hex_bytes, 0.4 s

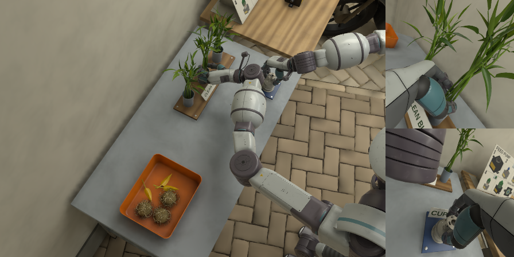R 400 1510 1016, -2 100 -4, -59 2 80, 37, tips 22 28 153, 30 87 154, 6 85 154. L 80 1469 1040, -50 49 72, 83 1 56, 23, tips 21 -34 153, 33 -76 155, 9 -78 154. Base. Camera 1598, 1 90 44, 100 -2 0

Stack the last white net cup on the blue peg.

7FA80080E800800800A657F57CC8058038368027FE8308017F0804800800800800C407FC8337F88017CD7F78057C17FB800800800
